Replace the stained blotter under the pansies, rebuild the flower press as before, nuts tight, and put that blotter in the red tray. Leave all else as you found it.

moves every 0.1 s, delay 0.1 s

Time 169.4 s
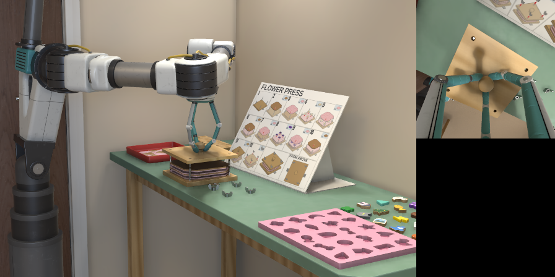C512 R494617753500600500547500412018t500487697i511507697m482511697e490553665

R498505500
R499506500
R499506500
R499506500
R499505501
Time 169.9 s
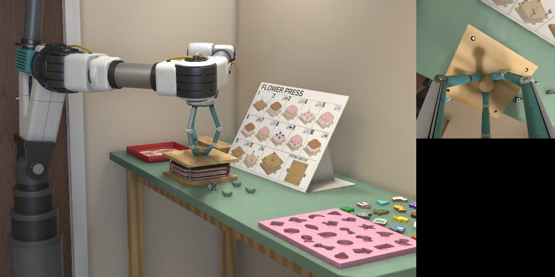C512 R494621753500600500547500412018t500487697i511507697m482511697e490554665

R499505501
R498505501
R498505500e499500498
R498503500e499499498
hold
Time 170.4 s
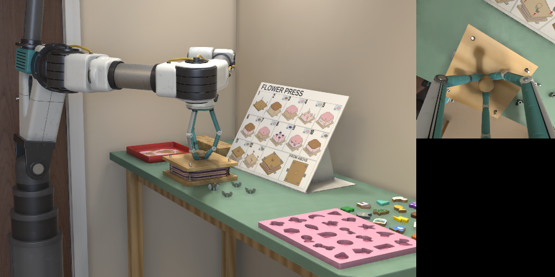C512 R494623753500600500547500412018t500487697i511507697m482511697e490555665

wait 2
R499500500t500510497i486494496m517491494
Rt500501500i500500501m500500501
Rt500499500i501500500m499500500
Rt500499500i501501500m499501500
Rt500499500i501501500m499501500
Rt500498500i502502500m498501500
Rt500489501i511507501m492505501
